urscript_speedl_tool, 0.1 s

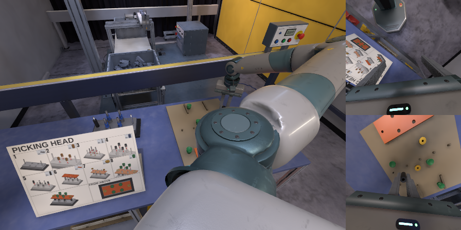R 280 603 654, 1 100 0, -93 1 38, 19. L -467 356 -14, 0 100 0, -46 0 -89, 128. Base. Head -62 45. Camera 722, 0 70 71, 100 0 0

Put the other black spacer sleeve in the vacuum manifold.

speedl(in_tool([0.000, 0.000, 0.000, 0.00, 0.00, 0.00]), a=5) # right
rq_move(254) # right
speedl(in_tool([0.000, 0.000, 0.000, 0.00, 0.00, 0.00]), a=5) # left
rq_move(0) # left
set_base([0.000, 0.000, 0.00])
set_head([0.00, 0.00])
